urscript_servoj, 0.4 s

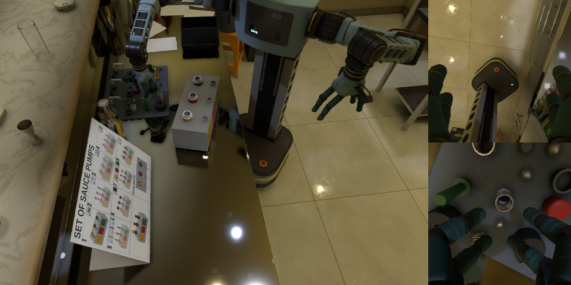R joints 98 72 -116 94 -89 72 -53, 460 -410 65, 0 0 -100, -28 -96 0, 40, tips 19 -23 131, 19 34 131, -19 17 131, -19 -17 131. L joints 125 72 -100 99 -75 112 -15, 422 379 338, 0 0 -100, 73 -69 0, 112, tips 19 66 131, 19 -66 131, -19 -66 131, -19 66 131. Torso joints 690. Base. Camera 1162 379 1000, -52 -31 -80, -51 86 0
servoj([1.7092, 1.2576, -2.0178, 1.6441, -1.5483, 1.2550, -0.9185]) # right
rq_move(163) # right
set_thumb([0.019, -0.023, 0.131]) # right
set_index([0.019, 0.034, 0.131]) # right
set_middle([-0.019, 0.017, 0.131]) # right
set_ring([-0.019, -0.017, 0.131]) # right
servoj([2.1898, 1.2618, -1.7391, 1.7248, -1.3094, 1.9586, -0.2600]) # left
rq_move(0) # left
set_thumb([0.019, 0.066, 0.131]) # left
set_index([0.019, -0.066, 0.131]) # left
set_middle([-0.019, -0.066, 0.131]) # left
set_ring([-0.019, 0.066, 0.131]) # left
set_torso([0.690])
set_base([0.000, 0.000, 0.0000])

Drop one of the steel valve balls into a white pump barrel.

servoj([1.6185, 1.2138, -2.0373, 1.5961, -1.5629, 1.1494, -0.9160]) # right
rq_move(164) # right
set_index([0.019, 0.033, 0.131]) # right
set_base([0.000, 0.000, 0.0003])
